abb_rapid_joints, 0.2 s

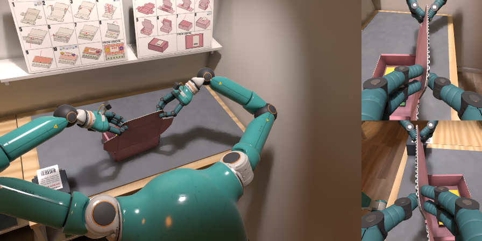R joints 88 83 -34 113 -43 66 -136, 440 -108 260, -6 82 -57, 99 11 6, 1, tips 0 -10 146, 12 6 147, -12 9 147. L joints 140 93 -94 128 -40 37 -127, 422 59 261, 13 -81 -57, -99 -11 -5, 2, tips 0 12 146, 12 -6 147, -12 -7 147. Torso joints 372. Base. Camera -293 276 1024, 60 -40 -69, -44 -89 13
T_ROB_R: MoveAbsJ [87.9,83.4,-33.9,112.7,-43.2,66.5,-136.0], vmax, fine, tool0;
T_ROB_R: g_MoveTo 0.5;
T_ROB_R: Set_thumb [0.0,-10.0,145.7];
T_ROB_R: Set_index [11.5,6.5,147.4];
T_ROB_R: Set_middle [-11.5,8.8,147.3];
T_ROB_L: MoveAbsJ [139.6,92.7,-94.0,128.0,-40.3,36.9,-126.7], vmax, fine, tool0;
T_ROB_L: g_MoveTo 1.8;
T_ROB_L: Set_thumb [0.0,12.0,145.8];
T_ROB_L: Set_index [11.5,-6.4,146.8];
T_ROB_L: Set_middle [-11.5,-7.3,147.0];
Set_torso [372.3];
Set_base [0.0,0.0,0.0];

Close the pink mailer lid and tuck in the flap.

T_ROB_R: MoveAbsJ [88.3,80.8,-35.4,108.7,-40.6,69.7,-133.8], vmax, fine, tool0;
T_ROB_R: g_MoveTo 0.0;
T_ROB_R: Set_thumb [0.0,1.0,139.7];
T_ROB_R: Set_index [11.5,-2.5,142.4];
T_ROB_R: Set_middle [-11.5,-1.2,142.3];
T_ROB_L: MoveAbsJ [135.5,91.6,-92.3,124.2,-32.2,39.1,-130.5], vmax, fine, tool0;
T_ROB_L: g_MoveTo 0.0;
T_ROB_L: Set_thumb [0.0,-3.0,137.8];
T_ROB_L: Set_index [11.5,3.6,140.8];
T_ROB_L: Set_middle [-11.5,3.7,141.0];
